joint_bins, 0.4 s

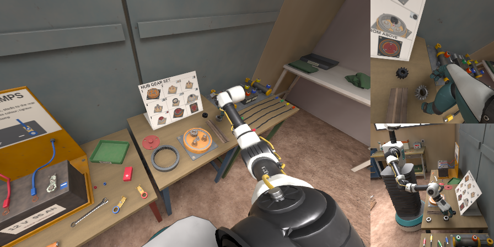R joints 31 42 69 24 -66 24, 530 -607 75, -1 1 -100, 81 -59 -1, 67, tips 15 6 124, 24 88 125, 6 88 125, -10 40 66, -22 39 59. Torso joints 292. Base. Camera 100 -50 648, 57 -39 -72, -53 -85 4

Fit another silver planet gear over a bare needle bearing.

129 126 121 129 135 124 177 128 128 128 128 128 128 128 128 128 128 128 128 128 128 128 128 128 128 128
